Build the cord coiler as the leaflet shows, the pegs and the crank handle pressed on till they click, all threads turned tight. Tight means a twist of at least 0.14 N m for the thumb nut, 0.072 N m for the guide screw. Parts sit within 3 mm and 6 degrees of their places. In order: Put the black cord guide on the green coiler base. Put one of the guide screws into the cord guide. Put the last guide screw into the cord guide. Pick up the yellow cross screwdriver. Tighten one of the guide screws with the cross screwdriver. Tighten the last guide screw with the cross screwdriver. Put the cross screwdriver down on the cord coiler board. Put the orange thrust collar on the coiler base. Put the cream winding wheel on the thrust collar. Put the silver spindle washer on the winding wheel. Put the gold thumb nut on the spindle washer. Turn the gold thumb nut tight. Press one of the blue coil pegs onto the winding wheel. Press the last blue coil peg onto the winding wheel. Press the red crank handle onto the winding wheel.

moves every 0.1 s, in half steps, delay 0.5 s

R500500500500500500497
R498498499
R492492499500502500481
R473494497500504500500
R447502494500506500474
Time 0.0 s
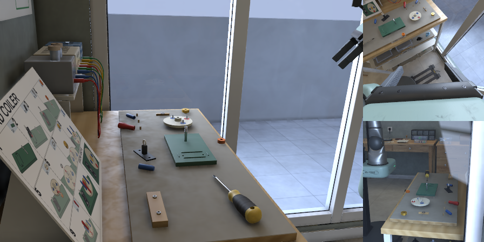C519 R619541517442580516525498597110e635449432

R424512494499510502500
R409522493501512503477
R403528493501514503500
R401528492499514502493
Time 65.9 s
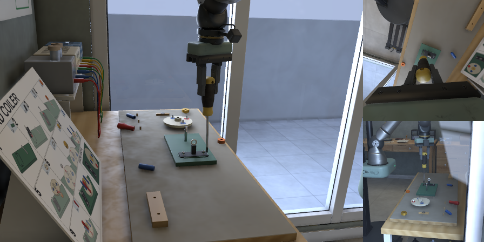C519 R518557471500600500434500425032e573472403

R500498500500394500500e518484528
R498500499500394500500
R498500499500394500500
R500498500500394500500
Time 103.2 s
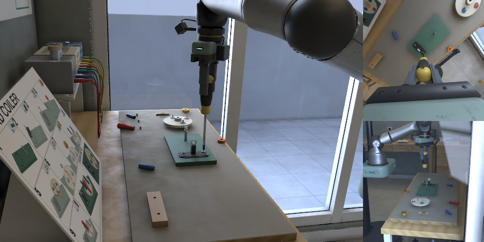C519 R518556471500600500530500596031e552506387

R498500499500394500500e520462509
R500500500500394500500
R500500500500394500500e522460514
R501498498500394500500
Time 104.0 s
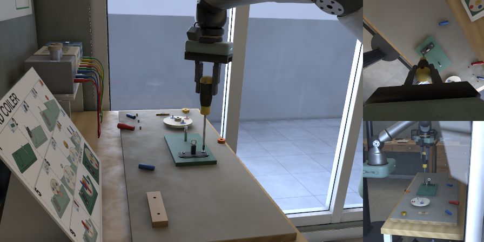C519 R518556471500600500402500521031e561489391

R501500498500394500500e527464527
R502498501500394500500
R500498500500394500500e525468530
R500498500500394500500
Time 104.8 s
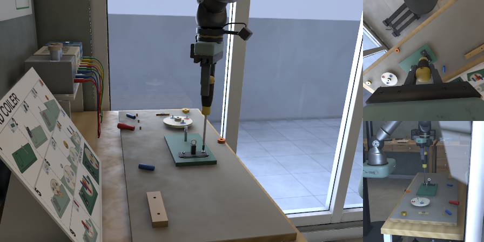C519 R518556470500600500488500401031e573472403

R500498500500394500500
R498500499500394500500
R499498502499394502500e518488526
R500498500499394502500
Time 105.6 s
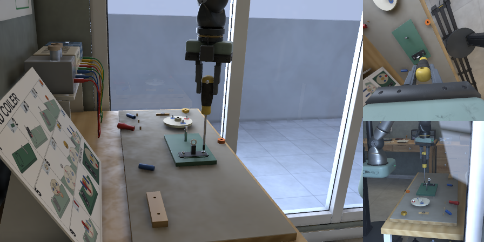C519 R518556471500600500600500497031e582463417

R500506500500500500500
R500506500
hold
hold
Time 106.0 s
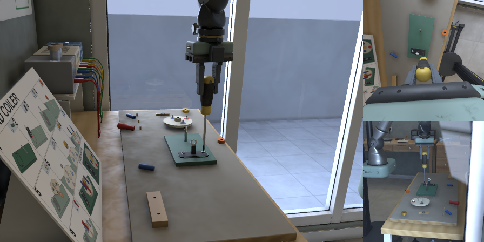C519 R518557471500600500590500543031e584462420

R500502500500546500500
R500502500500592500500e484510473
R501502498500608500500
R499502497501610498500
R499502497500608500500e478518467
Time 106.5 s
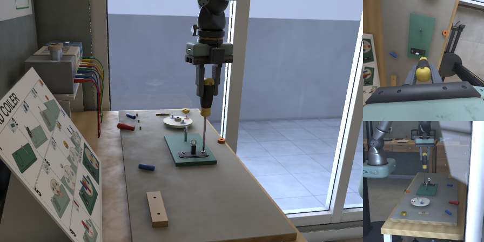C519 R518557471500600500590500543031e584462420

R498502499500608500500
R499502497500608500500
R500502500500608500500e476524466
R498502499500608500500
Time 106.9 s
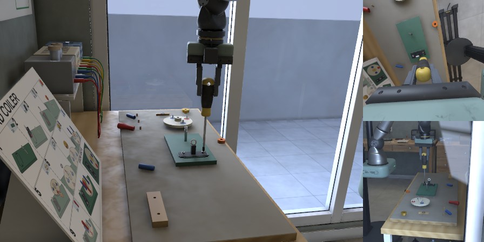C519 R518557471500600500598500479031e581464415

R498502499501608498500
R498502499500608500500e470532464
R498502499500608500500
R498502499500608500500
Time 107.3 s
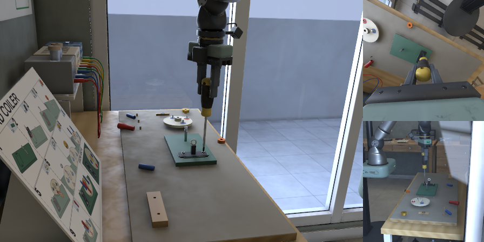C519 R518557470500600500550500413031e576469407

R498502499500608500500e473538469
R498502499500608500500
R498502499500608500500e472542471
R499502502500608500500
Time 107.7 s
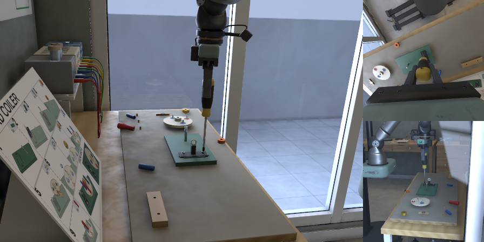C519 R518557470500600500469500405031e570475400

R499502502502608501500
R500502500502606501500e476544479
R500502500502608501500
R499502502501608498500e476544485
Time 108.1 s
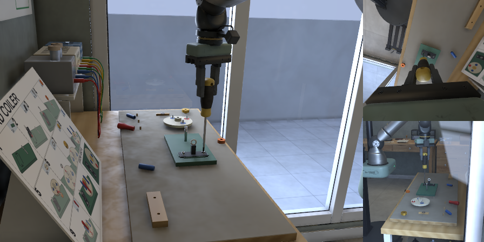C519 R518558470500600500408500460031e564484394

R501502503501606498500
R502502501501608498500e481542489
R502502501503608499500
R502502501501608498500e482542491
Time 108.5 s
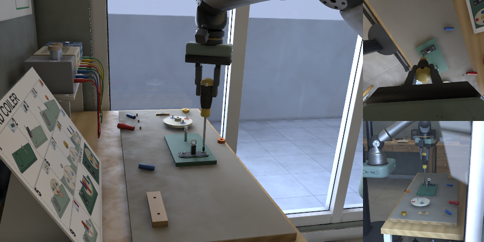C519 R518558470500600499409500541031e559493390

R502502501501608498500
R502502501501608498500e484536496
R502502501500608500500e484538496
R502502501500608500500
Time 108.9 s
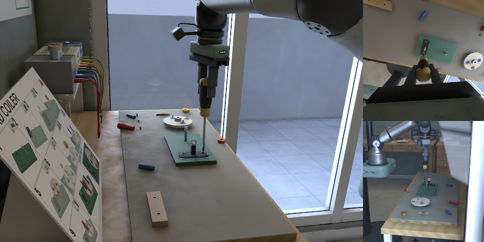C519 R518558471500600500470500595031e554501388

R501502498501600498500e487532500
R501502498501560498500
R500502500500520500500
hold
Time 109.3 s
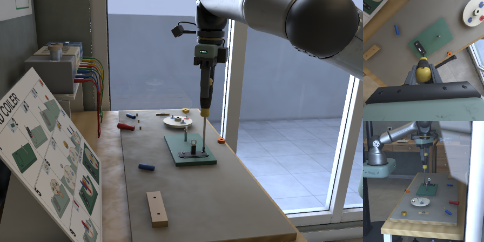C519 R518558471500600500551500586031e551510387

hold
R500496500498492499500
R500490500500480500500
R500492500500446500500e506484502
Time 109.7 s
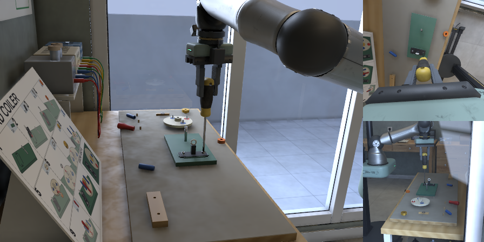C519 R518558471500600500590500544031e549514387

R498496499500410500500e509474503
R497498501500396500500
R500498500500394500500e514466503
R500500500500394500500
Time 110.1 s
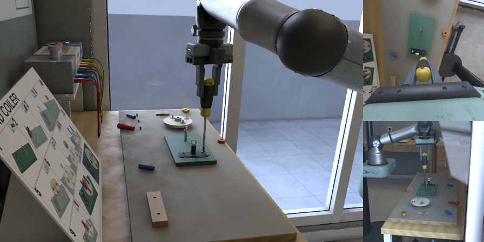C519 R518557471500600500588500547031e549512387

R500500500500394500500e516466504
R500498500500394500500
R498500499500394500500e517464506
R500500500500392500500
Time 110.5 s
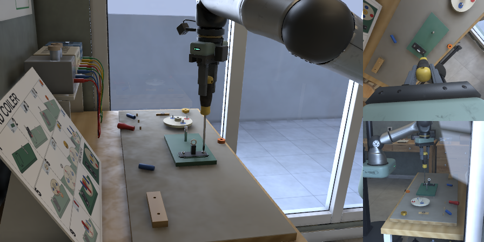C519 R518556471500600500539500592031e552506388

R501500498500392500500e520462509
R501498498500394500500
R501498498500394500500e522460514
R500498500500394500500
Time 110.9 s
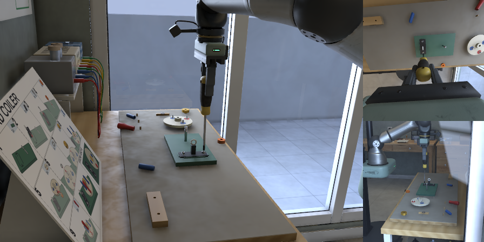C519 R518556471500600500459500591031e556498389

R500500500500394500500e525462520
R500500500500394500500
R501500498500394500500e526462522
R503498499500392500500
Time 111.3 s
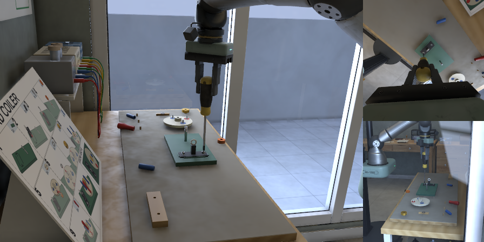C519 R518556470500600500405500531031e561489391

R502498501500392500500e527464527
R501498503500394500500
R500500500500394500500e525470530
R500500500500394500500
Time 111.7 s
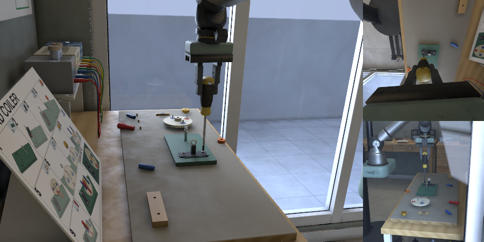C519 R518556470500600500413500451031e567480396

R500500500500394500500e525472530
R500498500500394500500
R500498500500394500500e523478530
R502498501500394500500
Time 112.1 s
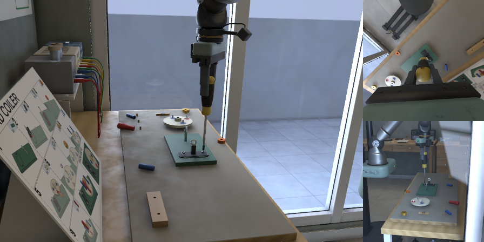C519 R518556470500600500478500403031e572472403

R500500500500392500500
R500500500500392500500e518486528
R499500502499394502500
R500500500500394500500
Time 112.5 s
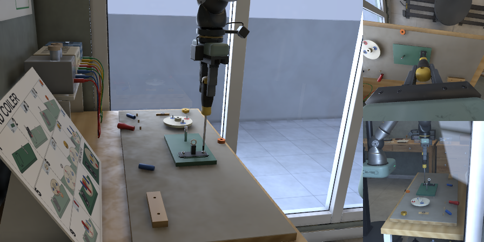C519 R518556470500600500557500418031e578467410

R499498502500402500500e512492521
R498502499500440500500
R500506500
R502506501
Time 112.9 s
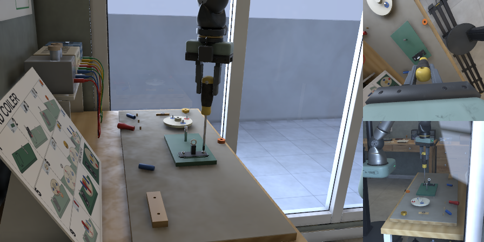C519 R518557471500600500599500487031e582463417

R500506500500500500500
hold
R500502500500500500500
hold
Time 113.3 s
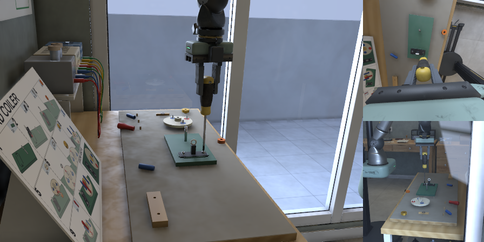C519 R518557471500600500590500543031e584462420

hold
R501502498500546500500
R501502498500594500500
R501502498500608500500e479514469
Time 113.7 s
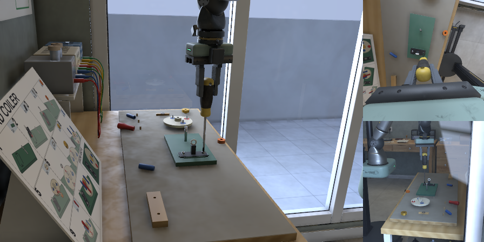C519 R518558471500600500590500543031e583462420

R500502500498608499500
R499502497500608500500
R499502497500608500500e478520467
R499502497500608500500
R498502499500608500500
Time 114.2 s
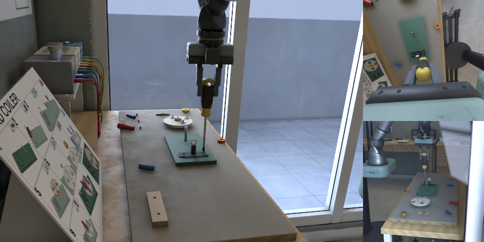C519 R518558471500600500599500489031e581464416

R498502499500610500500e472526466
R498502499500610500500
R498502499500608500500e470532464
R498502499500608500500
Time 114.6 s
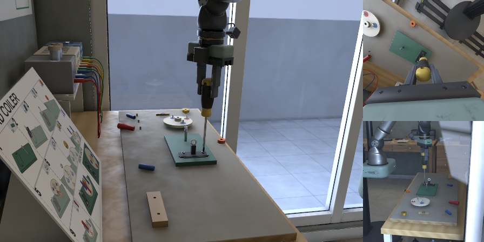C519 R518558470500600500559500419031e577467409

R496502499500608500500
R498502499500608500500e473540469
R497502501500608500500
R498502499502608501500e472542473
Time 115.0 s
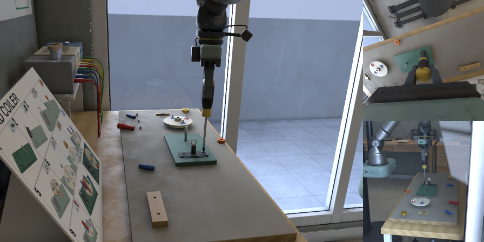C519 R518558470500600500479500402031e571473402

R499502502502608501500
R499502502502608501500e474542478
R499502502502608501500
R499502502502608501500e477544481
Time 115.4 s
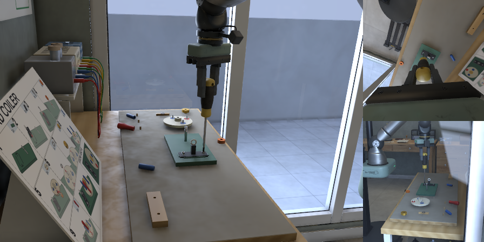C519 R518558470500600499413500451031e565482396

R499502502502606501500
R499502502501608498500e477544487
R499502502501608498500
R502502501502608501500e481542489
